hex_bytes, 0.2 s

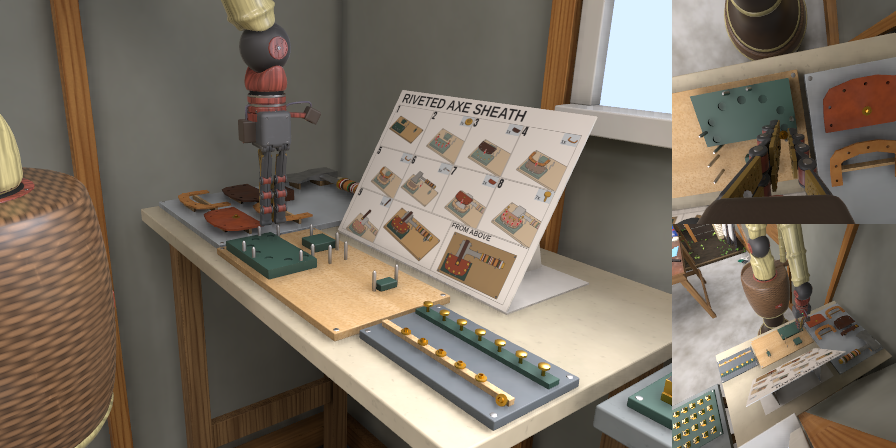R -114 311 1000, 0 100 0, -44 0 90, 10. Base. Camera 371, 0 32 95, 100 0 0

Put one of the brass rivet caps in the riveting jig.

7FD807819800800800F1B800800800
